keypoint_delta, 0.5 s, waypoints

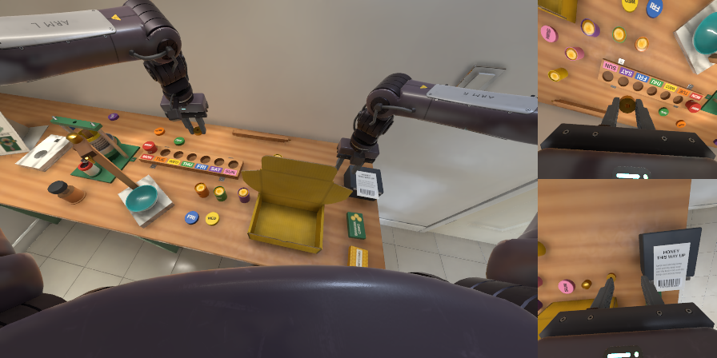R 274 518 378, 0 100 -1, 97 0 -23, 48. L -234 405 454, -1 99 11, -100 -1 -4, 27. Base. Camera 657, 0 84 54, 100 0 0

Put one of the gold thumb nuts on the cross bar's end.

R436564469499500501500500503 L499458467527478579473477577 B500500500
